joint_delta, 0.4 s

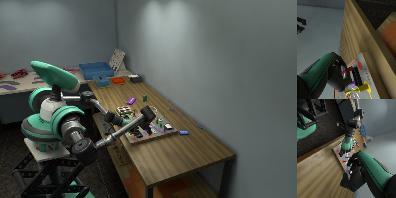R joints 102 107 -66 95 132 -89 -97, 400 -496 1006, 43 -3 -90, 9 100 0, 13, tips 18 27 106, 17 67 108, 6 43 74, -10 41 66, -21 39 60. L joints 98 -15 -92 84 28 -63 12, 479 -305 873, 76 7 -65, -9 100 -1, 1, tips 20 -35 106, 19 -56 107, 6 -45 63, -10 -44 55, -22 -42 51. Torso joints 148. Base. Camera -282 -1261 1667, 61 68 -41, 74 -67 0

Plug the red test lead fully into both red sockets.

R499499500497499497497499t500500500i500500500m500500500r500500500l500500500 L494501500500494501499499t500493497i501507496m500500500r500500499l500500500 B500500500
